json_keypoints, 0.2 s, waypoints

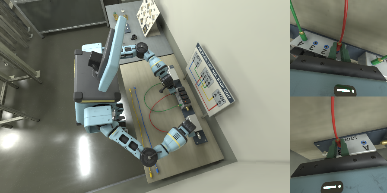R 632 -379 61, 33 2 -94, -7 100 -1, 14. L 609 -43 60, 39 -15 -91, -5 98 -18, 14. Base. Camera 247 -503 1084, 10 42 -90, 98 -21 1
{"right": {"points": [591.4, -380.4, 174.5, 632.7, -395.4, 61.6, 630.4, -361.7, 61.3]}, "left": {"points": [562.4, -24.8, 169.7, 607.8, -26.0, 57.4, 609.5, -59.2, 63.5]}, "base": [0.0, 0.0, 0.000]}

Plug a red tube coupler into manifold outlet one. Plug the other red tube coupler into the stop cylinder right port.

{"right": {"points": [602.3, -379.9, 174.4, 643.5, -388.1, 61.6, 642.2, -368.2, 61.4]}, "left": {"points": [572.6, -23.8, 169.6, 618.7, -31.7, 58.6, 619.7, -51.4, 62.2]}}
